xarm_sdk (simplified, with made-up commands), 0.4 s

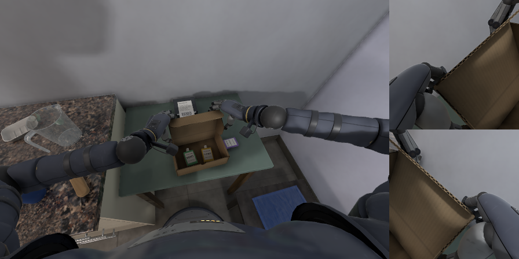R 489 -141 179, 22 34 -92, 76 53 38, 71, tips 14 4 124, 21 90 126, 4 89 125, -13 90 122, -28 92 108. L 459 46 180, 31 -25 -92, -89 26 -38, 71, tips 14 -3 124, 21 -90 125, 4 -89 125, -13 -89 121, -27 -92 108. Base. Head -6 56. Camera 121 -8 669, 56 -6 -83, -11 -99 0
right.set_servo_cartesian([488.7, -140.6, 179.2, 157.7, -8.2, 128.1])
right.set_gripper_position(626)
right.move_thumb(14.0, 3.8, 124.5)
right.move_index(21.0, 89.6, 125.7)
right.move_middle(4.2, 89.4, 125.2)
right.move_ring(-12.6, 90.0, 121.9)
right.move_little(-28.0, 91.7, 108.4)
left.set_servo_cartesian([459.1, 46.3, 179.7, -157.7, -8.3, -109.9])
left.set_gripper_position(628)
left.move_thumb(14.3, -3.5, 124.3)
left.move_index(21.4, -89.6, 125.3)
left.move_middle(4.1, -89.3, 125.3)
left.move_ring(-12.8, -89.3, 121.2)
left.move_little(-27.4, -91.6, 108.3)
base.move(0.0, 0.0, 0.0)
head.move(-6.1, 56.0)

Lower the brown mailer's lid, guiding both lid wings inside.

right.set_servo_cartesian([474.0, -123.4, 173.1, 152.4, -14.6, 142.7])
right.set_gripper_position(618)
right.move_thumb(15.2, 4.8, 124.5)
right.move_index(21.0, 89.7, 125.7)
right.move_middle(3.7, 89.1, 125.2)
right.move_ring(-12.6, 90.1, 122.0)
right.move_little(-28.0, 91.7, 108.5)
left.set_servo_cartesian([450.2, 26.0, 173.1, -152.5, -14.8, -124.6])
left.set_gripper_position(623)
left.move_thumb(15.3, -4.1, 124.4)
left.move_index(21.3, -89.7, 125.3)
left.move_middle(4.1, -89.2, 125.3)
left.move_ring(-12.8, -89.5, 121.2)
left.move_little(-27.3, -91.9, 108.8)
head.move(-6.2, 56.0)
